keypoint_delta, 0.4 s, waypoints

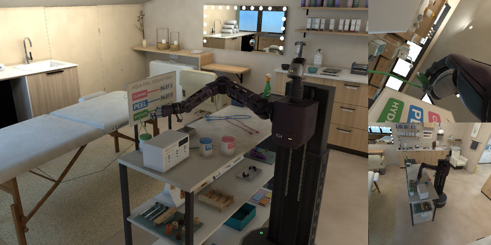R -177 612 1736, -98 15 11, -14 -17 -98, 7, tips 12 31 103, 21 52 105, 5 49 103, -8 36 47, -18 35 43. Base. Camera 1713, 0 35 94, 100 0 0

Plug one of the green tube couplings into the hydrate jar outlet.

R463579560492464462500472475t502515494i497490496m500495498r500499500l500500500 B500500500
